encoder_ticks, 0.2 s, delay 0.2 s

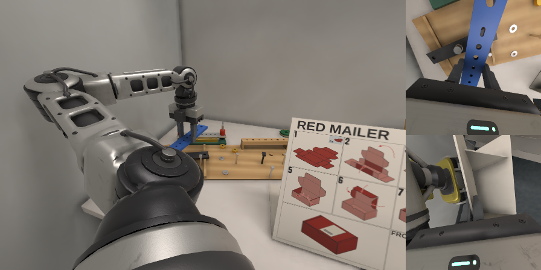R joints 130 50 -117 126 -31 74 -25, 242 -111 174, -46 35 -81, 87 0 -49, 3. L joints 71 131 -69 110 -76 92 26, 148 566 130, 0 0 -100, 70 -71 0, 42. Torso joints 325. Base. Head 74 29. Camera 66 87 405, 25 84 -48, 96 -28 0
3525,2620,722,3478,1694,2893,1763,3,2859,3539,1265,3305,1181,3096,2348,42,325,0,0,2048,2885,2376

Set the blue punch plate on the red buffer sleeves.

3524,2620,722,3475,1698,2896,1762,0,2833,3493,1292,3229,1177,3107,2519,32,326,0,0,2048,2885,2376
